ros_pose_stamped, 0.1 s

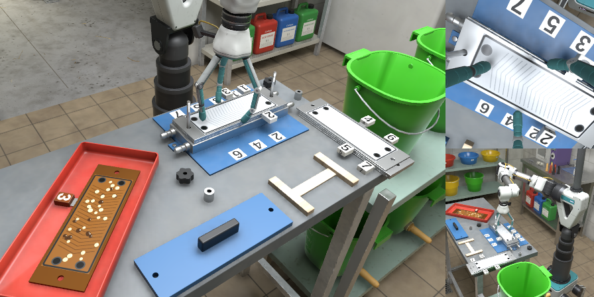R 462 -248 53, -1 -7 -100, 17 98 -7, 95, tips 0 -54 200, 49 23 200, -48 24 200. Base. Camera 987 -840 587, -51 58 -63, 72 69 7
pose: {position: {x: 0.4625, y: -0.2476, z: 0.0534}, orientation: {x: -0.083, y: -0.996, z: 0.037, w: 0.003}}
gripper: {position: 0.0953}
thumb: {thumb_x: 0.0000, thumb_y: -0.0543, thumb_z: 0.1998}
index: {index_x: 0.0485, index_y: 0.0233, index_z: 0.1998}
middle: {middle_x: -0.0485, middle_y: 0.0239, middle_z: 0.1998}
base: {forward: 0.0000, left: 0.0000, turn_left: 0.000}

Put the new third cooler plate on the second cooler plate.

pose: {position: {x: 0.4621, y: -0.2526, z: 0.0541}, orientation: {x: -0.083, y: -0.996, z: 0.045, w: 0.004}}
gripper: {position: 0.1045}
thumb: {thumb_x: 0.0000, thumb_y: -0.0557, thumb_z: 0.1998}
index: {index_x: 0.0497, index_y: 0.0309, index_z: 0.1998}
middle: {middle_x: -0.0503, middle_y: 0.0322, middle_z: 0.1998}
base: {forward: 0.0001, left: 0.0000, turn_left: 0.000}
